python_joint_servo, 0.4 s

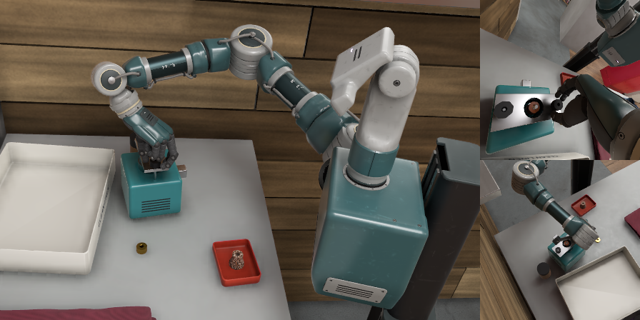R joints 109 39 -115 78 -49 110 40, 494 -213 169, 0 2 -100, -100 6 0, 30, tips 15 24 125, 23 69 126, 6 69 125, -10 39 63, -21 39 57. Torso joints 623. Base. Camera 183 781 953, 9 -80 -59, -98 -19 11
arm.servo_j([1.910, 0.687, -2.003, 1.361, -0.860, 1.926, 0.690])
arm.gripper.move(0.030)
arm.move_thumb(0.015, 0.024, 0.125)
arm.move_index(0.023, 0.069, 0.126)
arm.move_middle(0.006, 0.069, 0.125)
arm.move_ring(-0.010, 0.039, 0.063)
arm.move_little(-0.021, 0.039, 0.057)
torso.move(0.623)
base.move(0.000, 0.000, 0.000)

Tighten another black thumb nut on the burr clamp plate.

arm.servo_j([2.051, 0.591, -2.153, 1.586, -1.178, 1.928, -0.044])
arm.move_ring(-0.010, 0.040, 0.066)
arm.move_little(-0.021, 0.039, 0.058)
